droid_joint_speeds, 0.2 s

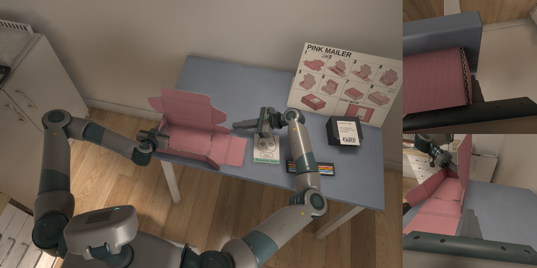R joints 67 42 -58 69 -55 78 -73, 711 -200 48, -1 86 -50, 100 1 0, 0. L joints 86 33 -103 130 -160 93 -79, 651 116 30, 85 1 -53, 0 100 2, 9. Torso joints 508. Base. Camera -22 -260 1207, 49 15 -86, 24 -97 -3

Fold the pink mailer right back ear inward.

[-0.04, -0.03, -0.02, 0.18, -0.06, -0.15, 0.13, 1.00, 0.00, 0.00, 0.00, 0.00, 0.00, 0.00, 0.00, 1.00, 0.000, 0.000, 0.000, 0.00]
